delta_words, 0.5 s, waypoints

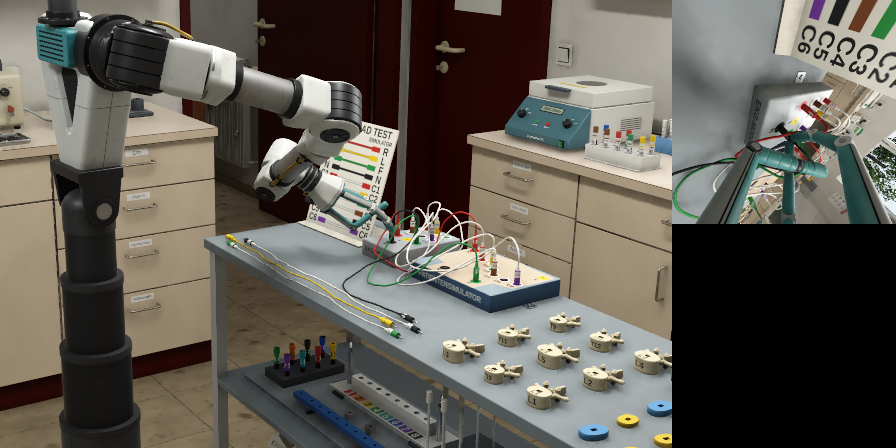R 122 701 2299, 80 60 10, 58 -80 18, 46, tips 0 53 154, 5 16 198, -9 15 199. Base. Camera 763, 0 28 96, 100 -2 0

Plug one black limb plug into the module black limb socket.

R right 9 up 10 tipleft 1 close 17i495489498m508490498 B500500500
